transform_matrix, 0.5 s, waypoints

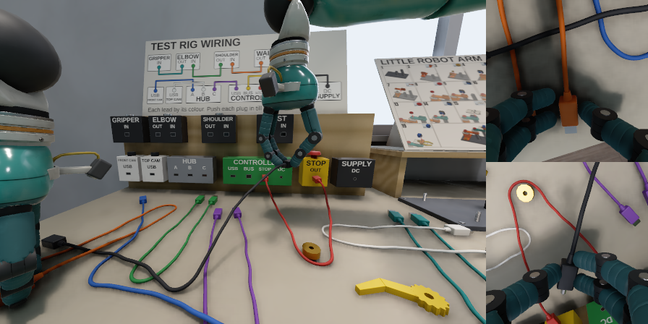R 462 -144 129, 8 -8 -99, 67 75 0, 9, tips 0 -13 145, 12 13 146, -12 12 146. L 378 203 17, -6 8 -99, -68 -73 -2, 19, tips 0 19 145, 12 -19 146, -12 -17 147. Base. Head -9 9. Camera 187 -15 171, 97 -16 -16, -16 -99 0
right matrix: -0.741 0.667 0.083 0.462 0.662 0.745 -0.080 -0.144 -0.115 -0.004 -0.993 0.129; gripper: 0.009; thumb: 0.000 -0.013 0.145; index: 0.012 0.013 0.146; middle: -0.012 0.012 0.146
left matrix: 0.726 -0.685 -0.062 0.378 -0.680 -0.728 0.085 0.203 -0.104 -0.019 -0.994 0.017; gripper: 0.019; thumb: 0.000 0.019 0.145; index: 0.012 -0.019 0.146; middle: -0.012 -0.017 0.147
base: 0.000 0.000 0.000
head: -0.164 0.161

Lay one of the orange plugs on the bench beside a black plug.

right matrix: -0.741 0.667 0.083 0.463 0.662 0.745 -0.080 -0.144 -0.115 -0.004 -0.993 0.129; gripper: 0.000; thumb: 0.000 0.005 0.136; index: 0.012 0.000 0.140; middle: -0.012 -0.002 0.140
left matrix: 0.726 -0.685 -0.068 0.378 -0.680 -0.729 0.085 0.203 -0.108 -0.016 -0.994 0.014; gripper: 0.011; thumb: 0.000 0.015 0.146; index: 0.012 -0.013 0.147; middle: -0.012 -0.014 0.146
